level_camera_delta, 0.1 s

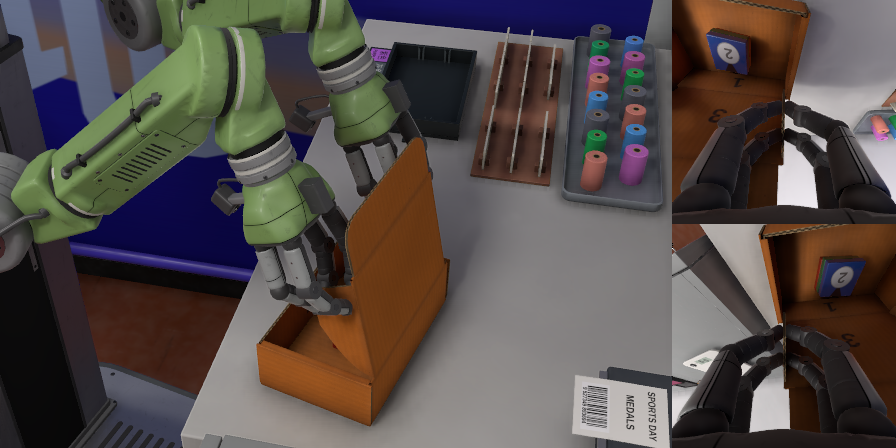R -9 650 674, 38 90 -22, 53 -1 85, 0, tips 18 -5 146, 18 7 146, -18 6 146, -18 -6 145. L 75 650 843, 41 90 -17, 35 2 94, 0, tips 18 5 146, 18 -7 146, -18 -7 145, -18 5 146. Base. Camera 805, 0 63 77, 100 1 0

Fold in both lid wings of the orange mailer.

R488508507492498485500t500530480i500460470m500461470r500538471 L486509506492503484500t500471480i500540469m500539470r500461469 B500500500
